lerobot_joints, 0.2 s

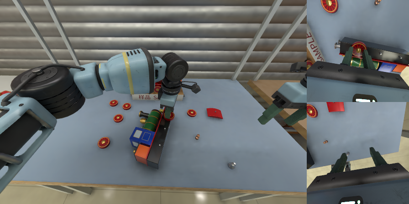R joints 149 70 -101 115 -76 99 -135, 442 -363 179, 0 1 -100, 0 -100 -1, 70. L joints 126 2 -91 73 95 -89 -37, 540 -51 88, -1 -3 -100, -95 30 0, 30. Torso joints 322. Base. Camera 223 3 447, 73 3 -69, 4 -100 0
{"right_j1.pos": 149.0, "right_j2.pos": 70.5, "right_j3.pos": -100.7, "right_j4.pos": 114.7, "right_j5.pos": -75.9, "right_j6.pos": 98.8, "right_j7.pos": -135.3, "right_grip.pos": 63, "left_j1.pos": 126.0, "left_j2.pos": 2.3, "left_j3.pos": -91.0, "left_j4.pos": 72.8, "left_j5.pos": 94.6, "left_j6.pos": -88.6, "left_j7.pos": -37.1, "left_grip.pos": 27, "t1.pos": 321.8, "forward.pos": 0.0, "left.pos": 0.0, "turn_left.pos": 0.0}

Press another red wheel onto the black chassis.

{"right_j1.pos": 149.0, "right_j2.pos": 70.5, "right_j3.pos": -100.7, "right_j4.pos": 114.7, "right_j5.pos": -75.9, "right_j6.pos": 98.8, "right_j7.pos": -135.3, "right_grip.pos": 64, "left_j1.pos": 125.9, "left_j2.pos": 2.3, "left_j3.pos": -91.0, "left_j4.pos": 72.8, "left_j5.pos": 94.6, "left_j6.pos": -88.7, "left_j7.pos": -37.2, "left_grip.pos": 27, "t1.pos": 321.8, "forward.pos": 0.0, "left.pos": 0.0, "turn_left.pos": 0.0}
